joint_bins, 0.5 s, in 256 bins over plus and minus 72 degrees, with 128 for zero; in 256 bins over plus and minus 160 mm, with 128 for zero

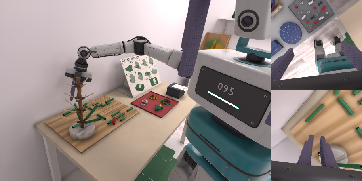R joints 110 77 -120 71 -76 67 -79, 493 -586 130, 26 6 -96, -90 37 -22, 18. L joints 158 22 -118 82 150 -104 52, 352 121 502, 0 0 -100, 0 -100 0, 128. Torso joints 376. Base. Camera 544 249 581, -41 -80 -43, -91 42 8

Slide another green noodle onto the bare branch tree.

101 97 124 81 137 126 174 36 128 128 128 128 128 128 128 255 128 128 128 128
